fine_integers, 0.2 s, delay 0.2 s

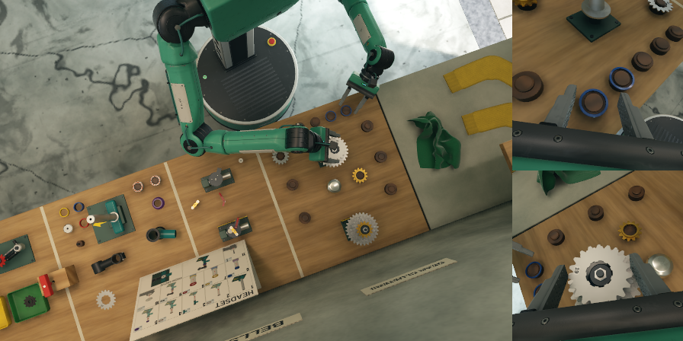R 618 45 153, 37 61 -70, 85 -52 -1, 80. L 499 196 49, 40 -66 -63, -85 -52 1, 54. Base. Camera 652 -290 1457, -8 4 -100, 48 88 0
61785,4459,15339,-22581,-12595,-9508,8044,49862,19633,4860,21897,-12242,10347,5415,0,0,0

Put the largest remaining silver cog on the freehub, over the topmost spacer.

61854,4339,14714,-22595,-12586,-9510,7079,49863,19646,4851,21898,-12245,10349,5415,0,4,5
